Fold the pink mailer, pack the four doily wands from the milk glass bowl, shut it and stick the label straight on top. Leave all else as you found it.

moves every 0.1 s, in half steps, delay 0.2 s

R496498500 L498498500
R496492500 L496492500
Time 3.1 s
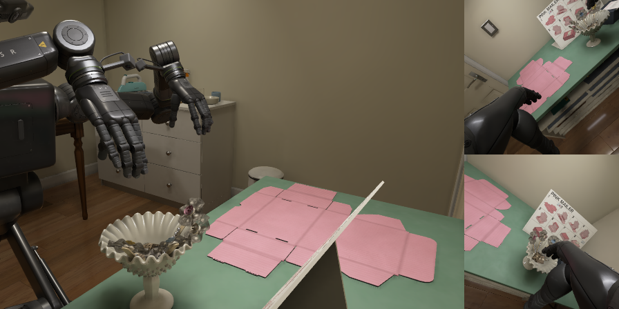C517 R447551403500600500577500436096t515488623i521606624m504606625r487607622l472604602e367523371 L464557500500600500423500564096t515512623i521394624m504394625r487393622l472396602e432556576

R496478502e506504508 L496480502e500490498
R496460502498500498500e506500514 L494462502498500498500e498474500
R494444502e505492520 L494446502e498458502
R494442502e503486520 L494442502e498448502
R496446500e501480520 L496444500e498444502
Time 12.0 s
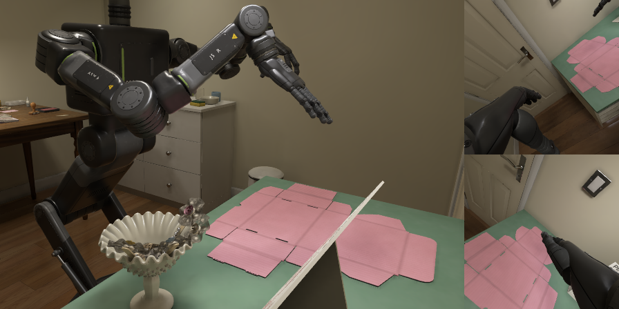C517 R526542455492599512592511463028t556604574i526641601m505654602r482645597l460623585e446537436 L537524574500600500414500552096t515512623i521394624m504394625r487393622l472396602e490520646

R410602393496496505500e408586490
R408592401492496507500e411572495
R410582412492498507500e417560498
R416568427492498507500e427546499
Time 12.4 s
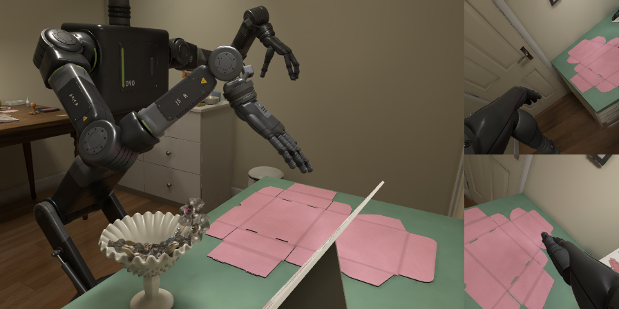C517 R511563434489599513593514467028t556604574i526641601m505654602r482645597l460623585e429556433 L537524574500600500414500552096t515512623i521394624m504394625r487393622l472396602e490520646

R430552442491498505500e440534501
R450534460493498504500e459522501
R472518477495500503500
R488506491
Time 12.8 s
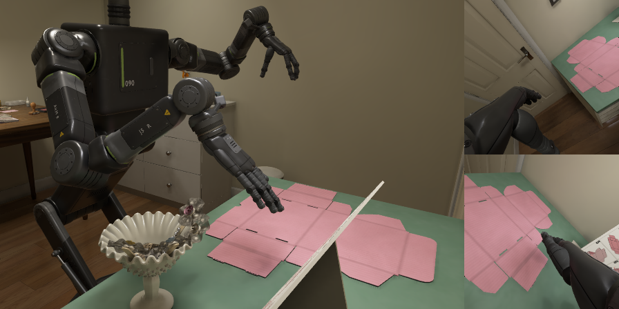C517 R495577419485599508593516468028t556604574i526641601m505654602r482645597l460623585e414566433 L537524574500600500414500552096t515512623i521394624m504394625r487393622l472396602e490520646

hold
hold
hold
hold
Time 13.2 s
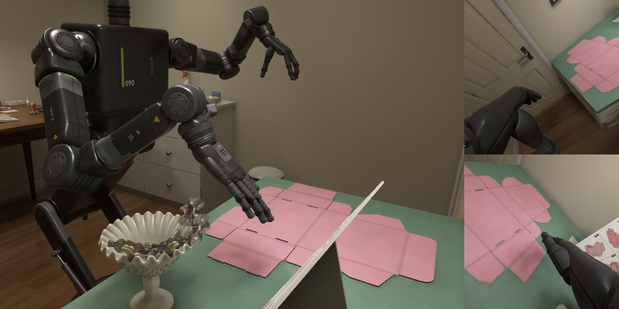C517 R492579416484599505593517468028t556604574i526641601m505654602r482645597l460623585e411567433 L537524574500600500414500552096t515512623i521394624m504394625r487393622l472396602e490520646

hold
R496498498
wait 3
Lt501499500i500499500
Lt524485503i501491496m500495499r500499500
Lt552455494i502480490m500483497r499490497l499497498
Lt558427475i505465476m500470490r498479491l496495496
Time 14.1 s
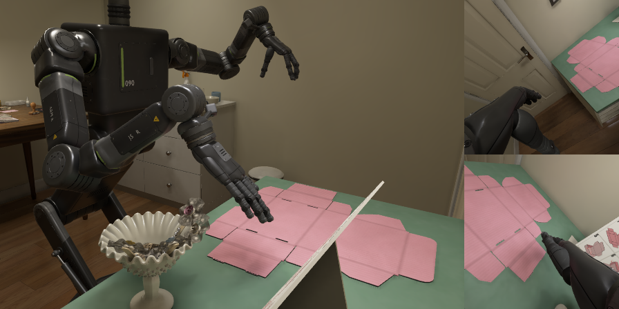C517 R491579416484599505593517468028t556604574i526641600m505654602r482645597l460623585e411567433 L537524574500600500414500552096t515512623i521394624m504394625r487393622l472396602e490520646

Lt530411456i505468475m500463481r496475486l491488490
Lt494426457i503482483m500476486r496475481l489482483
Lm500487490r497484486
Lt483482490i501498497m501493493r499489490l496492491
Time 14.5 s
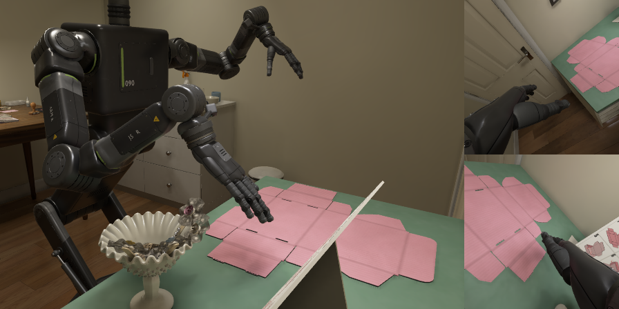C517 R491579416484599505593517468028t556604574i526641600m505654602r482645597l460623585e411567433 L537524574500600500414500552064t580442602i525363604m504363616r485373613l468392600e490520646

Lt492494497l498496495
L499498498t494497499m500496496r500498498l499498497
L502500499i500497496
L510508501498498501500t497499500l499498497
